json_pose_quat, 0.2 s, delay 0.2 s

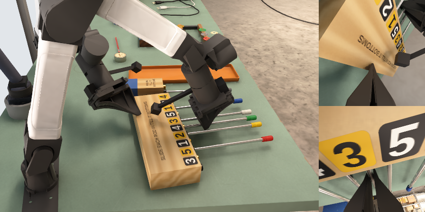R 470 -227 822, 47 5 -88, 5 100 8, 7. L 301 -171 859, 38 -65 -66, 33 -58 75, 0. Camera 194 -795 1310, 21 80 -57, 97 -26 0
{"right": {"position": [0.470, -0.227, 0.822], "rotation": [0.241, 0.035, 0.969, 0.035], "gripper": 0.007}, "left": {"position": [0.301, -0.171, 0.859], "rotation": [0.397, 0.881, 0.235, 0.108], "gripper": 0.000}}

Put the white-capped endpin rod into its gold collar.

{"right": {"position": [0.468, -0.227, 0.822], "rotation": [0.237, 0.035, 0.970, 0.034], "gripper": 0.021}, "left": {"rotation": [0.397, 0.881, 0.234, 0.107]}}
